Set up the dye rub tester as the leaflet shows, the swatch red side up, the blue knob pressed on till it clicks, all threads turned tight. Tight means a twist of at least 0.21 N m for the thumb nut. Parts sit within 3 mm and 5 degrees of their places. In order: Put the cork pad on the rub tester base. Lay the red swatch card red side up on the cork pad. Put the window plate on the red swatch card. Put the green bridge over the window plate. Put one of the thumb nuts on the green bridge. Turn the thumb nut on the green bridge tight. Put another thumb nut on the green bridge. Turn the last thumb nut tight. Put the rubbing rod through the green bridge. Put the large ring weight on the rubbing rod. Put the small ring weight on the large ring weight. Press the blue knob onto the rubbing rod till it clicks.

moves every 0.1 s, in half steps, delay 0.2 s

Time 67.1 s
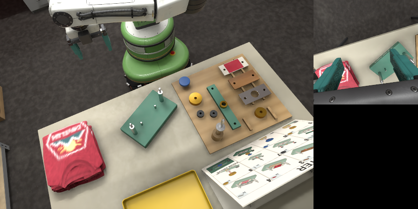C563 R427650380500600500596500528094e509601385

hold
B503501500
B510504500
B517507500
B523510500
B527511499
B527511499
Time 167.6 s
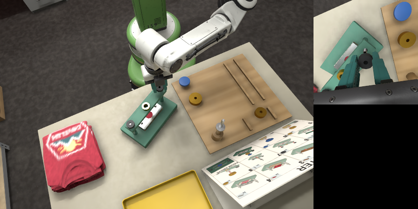C563 R481681358500600500597500523029e548630406

R498508505
R498510501
R500510500
R500510500
R500512500
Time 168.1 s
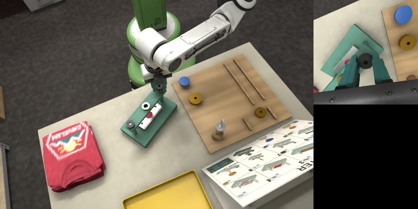C563 R480682360500600500597500524029e548631407

R500512500
R500510500
R500506500
hold
R500500500
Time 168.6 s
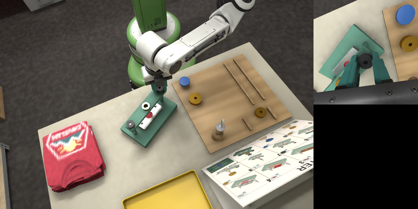C563 R480685360500600500597500524029e547632408

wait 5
R500500500500542500500
R500500500500584500500
R500500500500600500500
R500500500500602500500e516452475
R500500500500604500500
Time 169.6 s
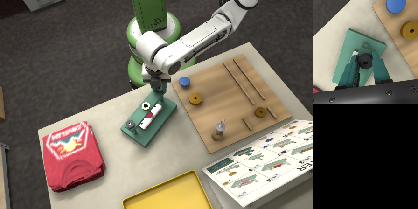C563 R480685360500600500600500493029e549629406

R500500500501604502500
R500500500501602502500e509456478
R500500500500602500500
R500500500500602500500
R500500500500602500500
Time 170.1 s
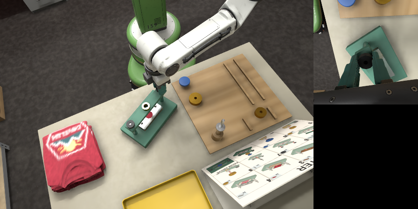C563 R480685360500600500551500414029e552616399

R500500500500602500500e501460480
R500500500500602500500
R500500500500602500500
R500500500500602500500e498464482
R500500500500602500500
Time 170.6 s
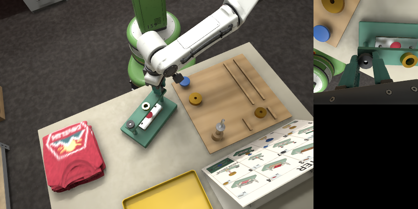C563 R480685360500600500459500409029e553606394

R498500501500602500500
R498500501500602500500
R500500500500602500500e492468484
R500500500500604500500
R500500500500596500500
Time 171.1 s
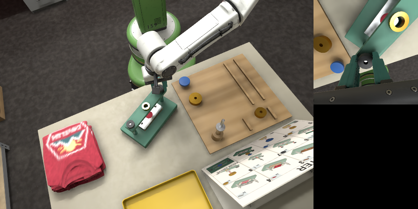C563 R480685360500600500400500490029e552598390

R500500500500560500500
hold
hold
R500500500500500500500
R500500500500500500510
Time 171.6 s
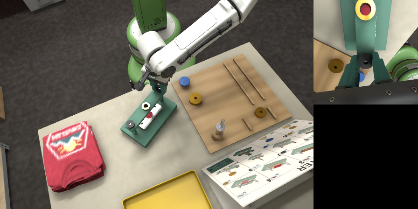C563 R480685360500600500410500545029e550593387

R500500500500500500508
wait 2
R499500503500494500500
R499500503500456500500e501508504
R500500500500414500500
R502500499500396500500
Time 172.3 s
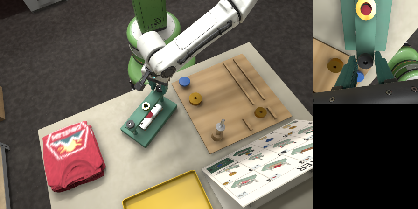C563 R480685360500600500408500539037e550593387

R500500500500392500500e507528514
R498500501500392500500
R498498501500392500500
R500500500500392500500
R500500500500394500500e501530515
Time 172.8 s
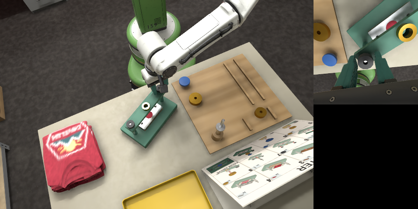C563 R480685360500600500416500446037e552600391

R500500500500394500500
R500498500500392500500
R500500500502392499500
R500500500502392499500e495538517
R500500500499392498500
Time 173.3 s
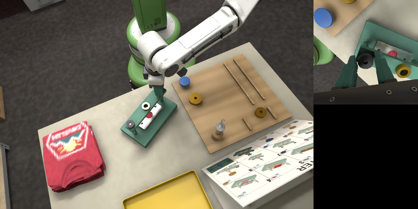C563 R480685360499600500501500400037e553610396

R500498500499392498500
R500500500500394500500
R500500500500394500500e491542522
R499500503500392500500
R498498501500392500500
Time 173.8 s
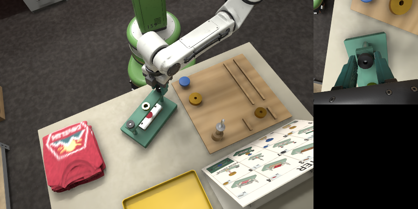C563 R480685360500600500585500448037e551621402

R500500500500392500500e481546524
R500500500500392500500
R501500502500394500500e479540523
R501500502502394499500e487522511
R500500500502392499500e496502501
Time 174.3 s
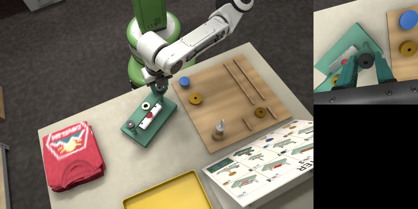C563 R480685360500600500593500536037e547634409

R499500498499392498500e501496497
R500498500499392498500e500500500
R500498500500400500500e500502500
R500500500500438500500
R500500500500478500500
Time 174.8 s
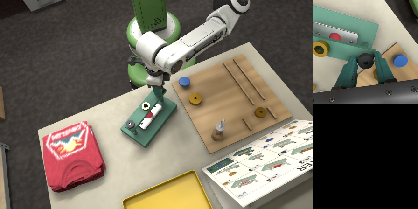C563 R480685360500600500520500598037e545637410

hold
hold
R499500503500500500484
hold
R500500500
hold
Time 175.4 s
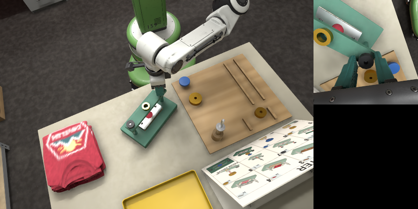C563 R480685360500600500492500600037e545637410

hold
hold
hold
hold
R500498500500508500500e507490495
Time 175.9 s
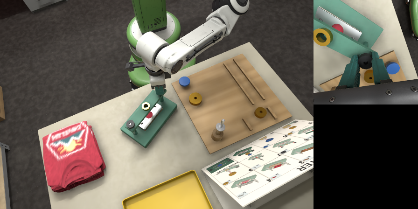C563 R480685360500600500492500600028e545637410

R500498500500546500490e516472486
R500500500500584500500
R500500500500602500500e523452475
R500500500500606500500
R500500500500608500500e517450472
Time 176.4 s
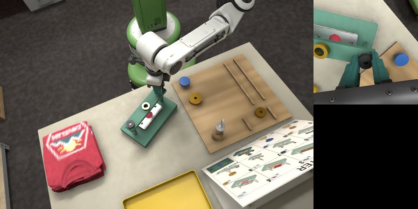C563 R480685360500600500524500597027e547633408

R500500500500608500500
R500500500500606500500
R500500500500606500500e511454477
R500500500500606500500
R500500500500606500500e507456478
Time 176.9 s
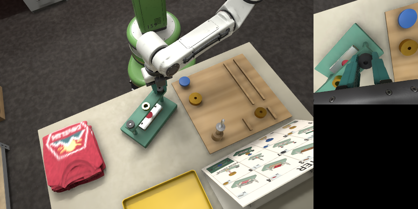C563 R480685360500600500597500522027e551620401

R500500500501608502500
R500500500501608502500e501460480
R500500500500606500500
R500500500500606500500
R500500500500606500500e498462482
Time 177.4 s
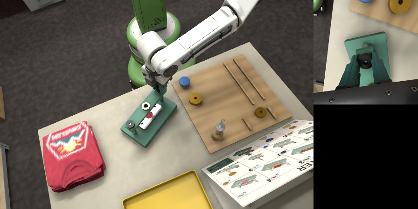C563 R480685360500600500578500437027e553608395

R500500500500606500500
R500500500500608500500
R500500500500608500500e494466483
R500500500500606500500
R500500500500606500500
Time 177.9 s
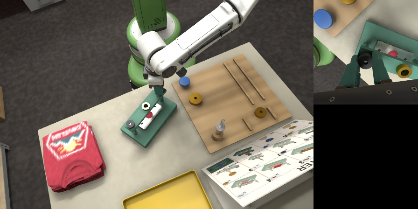C563 R480686360500600500489500401027e552599390

R500500500500608500500
R500500500500608500500e491472486
R500500500500606500500
R500500500500606500500
R500500500500606500500e491474488
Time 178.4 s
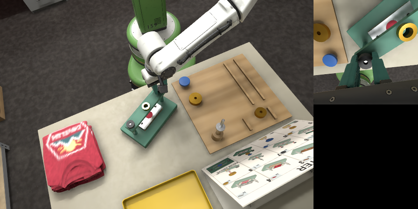C563 R480686360500600500410500456027e550591386

R500500500500600500500
R500500500500562500500
R500500500500522500500
hold
hold
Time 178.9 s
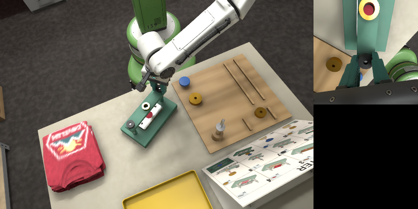C563 R480686360500600500408500539027e548586384

R500500500500500500510
R500500500500500500509
hold
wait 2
R499498503
R499498503500492500500
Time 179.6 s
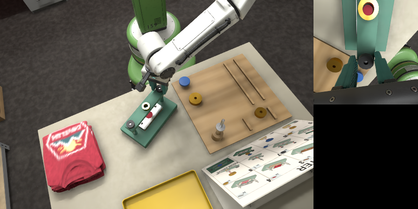C563 R480686360500600500409500541036e548586384

R500498500500456500500
R500500500500416500500e507512506
R500500500500398500500
R500500500500396500500
R500500500500394500500e509524512
